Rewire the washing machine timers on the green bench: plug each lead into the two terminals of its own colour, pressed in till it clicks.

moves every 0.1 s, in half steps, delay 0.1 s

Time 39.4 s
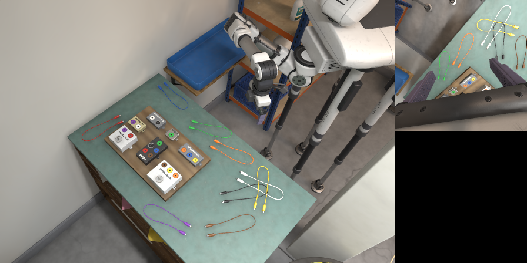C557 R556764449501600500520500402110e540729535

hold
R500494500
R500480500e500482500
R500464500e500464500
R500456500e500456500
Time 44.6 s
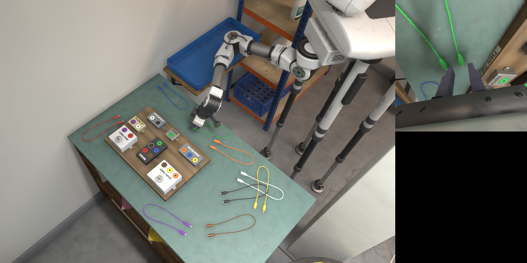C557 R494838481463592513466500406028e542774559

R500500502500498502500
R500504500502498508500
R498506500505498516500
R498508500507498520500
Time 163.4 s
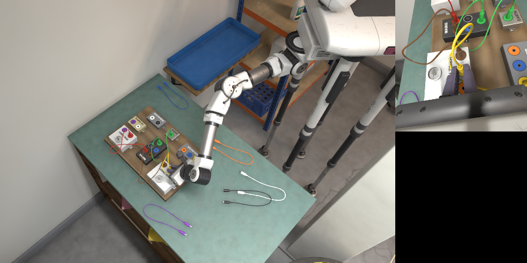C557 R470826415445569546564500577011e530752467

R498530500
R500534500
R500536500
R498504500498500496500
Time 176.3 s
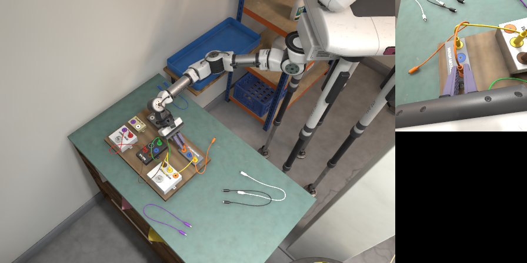C557 R485829444552569450430500428011e520783535

R500512500
R500514500
R502518500
R502518500
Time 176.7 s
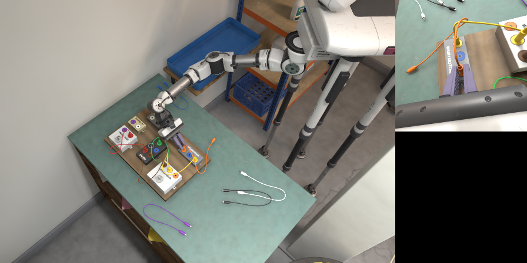C557 R485830444552569449430500428011e521784535

R502522498
R502522498
R502524500
R502528500
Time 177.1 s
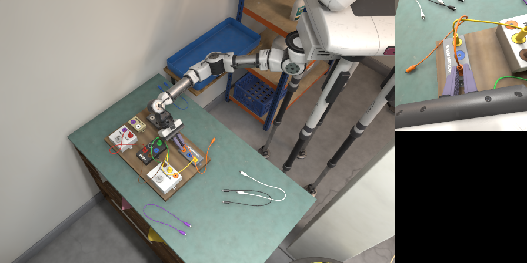C557 R485831444552568449430500428011e521785534

R502534500
R502536500
R500502500502500502500
hold
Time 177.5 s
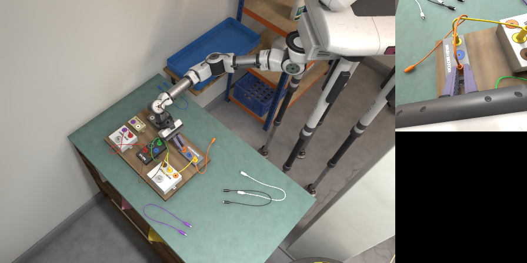C557 R485832444553567448430499428011e521786534

hold
hold
hold
hold
R502500500502500502510
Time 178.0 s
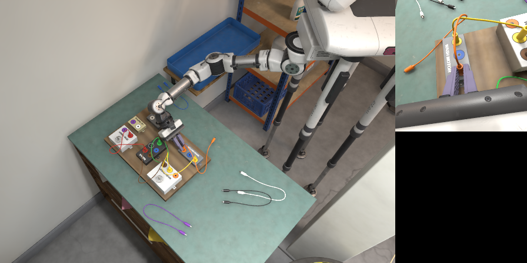C557 R485832444552568449430499428011e521785534

hold
R502500500502498500500
hold
R500500500
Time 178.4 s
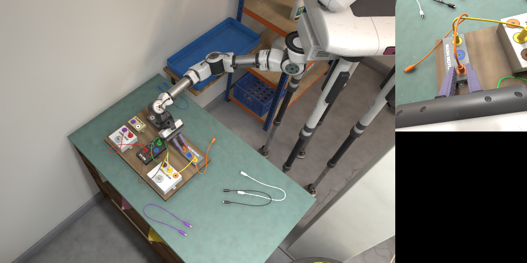C557 R485832444552569450431500428021e521785535

hold
R496496502
R490488508
R485472515502500502500
R481454519506502508500
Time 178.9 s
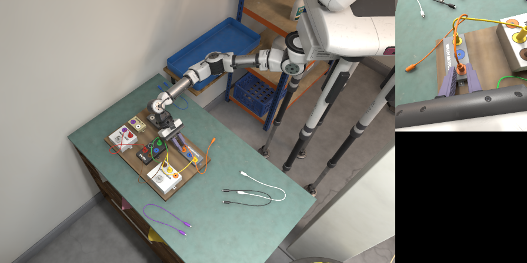C557 R484831444552569450431500428021e521784534

R481430521515502515500
R483406519525500525500
R495396516531504531507
R512402511537514534500
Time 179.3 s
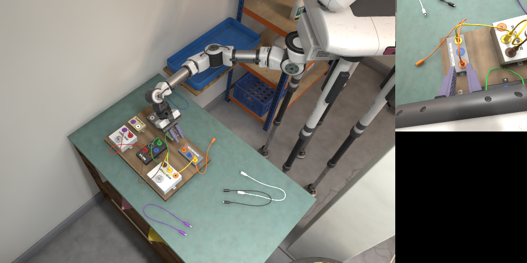C557 R481820448545577455430500428021e519772537

R533424515539526534500
R553450520537538528500
R569476523533548523500
R579492527533558517500
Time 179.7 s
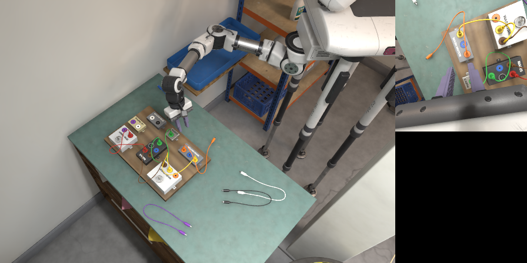C557 R487799452516596478418500443028e520750544

R585500528535562513500
R587502528536564508500
R585506528534562505500
R579514527532558501500e499470466
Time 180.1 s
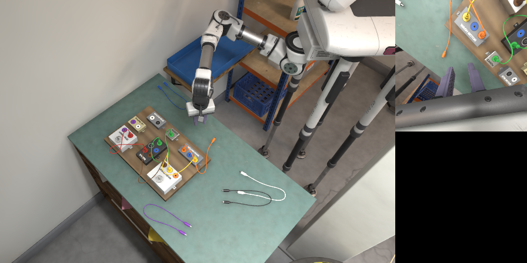C557 R502798457500600497403500478028e524733545

R567532521528550497500e485514467
R551556514522540495500
R532584509516526495500
R516608503508514498500
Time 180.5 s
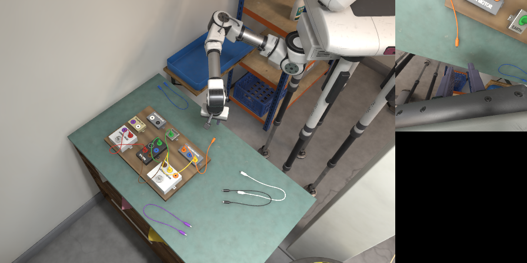C557 R519806463504598521402500521028e522732539

R506616500502506498500
R502606500500504500500
R500584500
R500558500500500500500
